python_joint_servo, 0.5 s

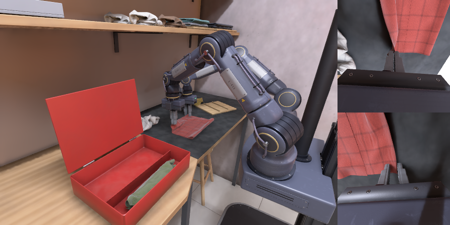R joints 1 55 16 70 -33 71 -63, 562 -143 14, -13 0 -99, 99 -1 -13, 17. L joints -19 47 -6 79 -15 66 -66, 520 88 60, -10 0 -100, -100 1 10, 2. Torso joints 441. Base. Camera 57 845 471, 51 -77 -38, -83 -56 2
right.servo_j([0.017, 0.961, 0.276, 1.225, -0.584, 1.235, -1.106])
right.gripper.move(0.017)
left.servo_j([-0.340, 0.819, -0.097, 1.386, -0.264, 1.145, -1.158])
left.gripper.move(0.002)
torso.move(0.441)
base.move(0.000, 0.000, 0.000)

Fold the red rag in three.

right.servo_j([0.021, 0.946, 0.276, 1.258, -0.583, 1.219, -1.097])
right.gripper.move(0.006)
left.servo_j([-0.340, 0.820, -0.097, 1.384, -0.264, 1.146, -1.158])
left.gripper.move(0.005)
